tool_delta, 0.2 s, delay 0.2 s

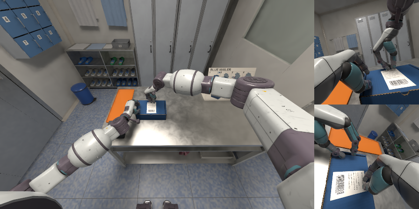R -38 631 612, 19 98 -3, -81 17 56, 3, tips 22 46 153, 30 69 154, 6 70 154. L -149 628 538, 30 76 57, 21 53 -82, 21, tips 22 -39 153, 30 -81 155, 5 -80 154. Base. Head 0 48. Camera 1533, 0 74 67, 100 0 0

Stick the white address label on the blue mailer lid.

R502499505500500500501t500500500i499502501m500500500 L499501503500500500508t498509501 B500500500 E500500
